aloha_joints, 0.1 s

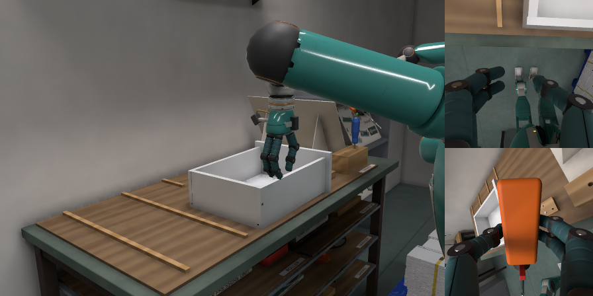R joints 79 112 -65 103 133 -43 122, 521 -410 284, 60 42 -68, -29 -68 -68, 35, tips 0 -24 145, 12 28 146, -12 28 146. L joints 116 66 -91 109 -72 78 -27, 456 154 196, 1 -4 -100, -2 -100 4, 40, tips 0 29 145, 12 -27 146, -12 -28 146. Torso joints 453. Base. Camera -52 955 480, 64 -73 -24, -76 -65 -3
[2.033, 1.155, -1.584, 1.895, -1.263, 1.356, -0.472, 0.31, 0.000, 0.029, 0.145, 0.012, -0.027, 0.146, -0.012, -0.028, 0.146, 1.375, 1.952, -1.133, 1.793, 2.319, -0.749, 2.132, 0.28, 0.000, -0.024, 0.145, 0.012, 0.028, 0.146, -0.012, 0.028, 0.146, 0.453, 0.000, 0.000, 0.000]

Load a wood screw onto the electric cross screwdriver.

[2.032, 1.156, -1.584, 1.896, -1.263, 1.355, -0.472, 0.32, 0.000, 0.030, 0.145, 0.012, -0.028, 0.146, -0.012, -0.028, 0.146, 1.400, 1.880, -1.081, 1.723, 2.156, -0.996, 2.400, 0.16, 0.000, 0.007, 0.129, 0.012, 0.000, 0.136, -0.012, -0.001, 0.135, 0.453, 0.000, 0.000, 0.000]
